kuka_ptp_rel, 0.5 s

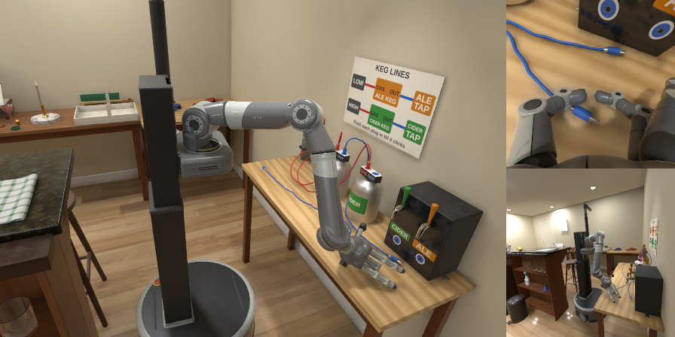R joints 36 74 -23 88 -53 -65 131, 597 -415 772, 71 11 -69, 31 -94 16, 12, tips 0 -18 158, 30 125 157, 0 17 160, -30 125 157. Torso joints 835. Base. Camera -102 -1112 1610, 28 84 -47, 95 -30 4

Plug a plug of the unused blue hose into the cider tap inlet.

PTP_REL {A1 1.19, A2 -0.52, A3 -0.14, A4 1.91, A5 -1.04, A6 -2.12, A7 -1.64}
GRIP(13.8)
